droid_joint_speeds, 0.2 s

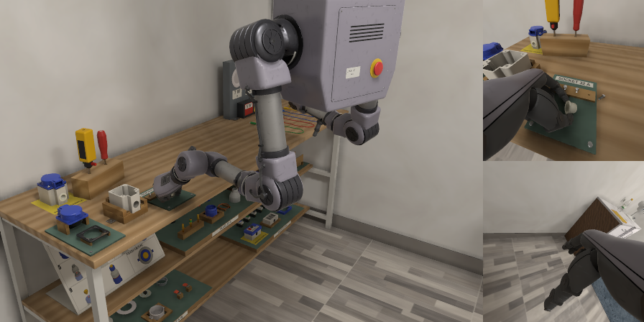R joints 9 15 93 -22 -115 110, 392 -467 872, 4 -2 -100, -50 -87 0, 96, tips 15 -12 123, 26 105 124, 5 106 125, -16 106 122, -40 102 103. L joints -17 -3 107 -14 -46 67, 427 264 802, 39 -40 -83, -63 -78 8, 13, tips 15 -27 124, 22 -66 125, 5 -44 71, -11 -40 63, -27 -38 57. Torso joints 499. Base. Camera -721 856 1455, 73 -56 -39, -61 -79 1

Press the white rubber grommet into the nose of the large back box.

[0.00, 0.00, 0.00, 0.00, 0.00, 0.00, 0.00, 0.000, 0.000, 0.000, 0.000, 0.000, 0.000, 0.000, 0.000, 0.000, 0.000, 0.000, 0.000, 0.000, 0.000, 0.000, 0.00, 0.00, 0.00, 0.00, 0.00, 0.00, 0.91, 0.000, 0.000, 0.000, 0.000, 0.000, 0.000, 0.000, 0.000, 0.000, 0.000, 0.000, 0.000, 0.000, 0.000, 0.000, 0.000, 0.000, 0.000, 0.00]
